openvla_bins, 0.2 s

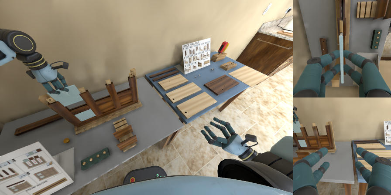R 301 137 464, -58 -56 59, 82 -40 42, 60, tips 19 -38 131, 19 38 131, -19 38 131, -19 -38 131. L -417 -39 482, -1 62 78, 46 70 -55, 1, tips 19 7 131, 19 -10 130, -19 -8 130, -19 9 130. Base. Camera 1463, 0 -64 -77

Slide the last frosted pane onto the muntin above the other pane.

128 128 128 128 128 128 138 128 128 128 128 128 128 128 128 128 128 128 128 128 138 141 128 128 128 0 128 128 128 128 127 128 128 126 129 128 129 128 128 128 128
